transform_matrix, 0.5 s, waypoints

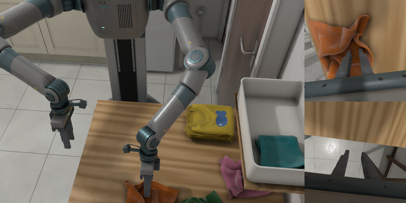R 657 -164 145, 14 -1 -99, 99 -7 14, 38. L 808 156 22, 32 -3 -95, -94 6 -32, 22. Base. Camera 1388 198 1184, -68 -2 -74, -2 100 -1
right matrix: 0.068 0.989 0.135 0.657 0.998 -0.067 -0.006 -0.164 0.003 0.135 -0.991 0.145; gripper: 0.038
left matrix: -0.067 -0.944 0.324 0.808 -0.998 0.062 -0.025 0.156 0.004 -0.325 -0.946 0.022; gripper: 0.022
base: 0.000 0.000 0.000

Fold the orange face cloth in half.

right matrix: 0.068 0.992 0.107 0.659 0.998 -0.068 0.001 -0.082 0.008 0.107 -0.994 0.133
left matrix: -0.066 -0.966 0.248 0.717 -0.998 0.064 -0.017 0.158 0.000 -0.249 -0.969 0.018
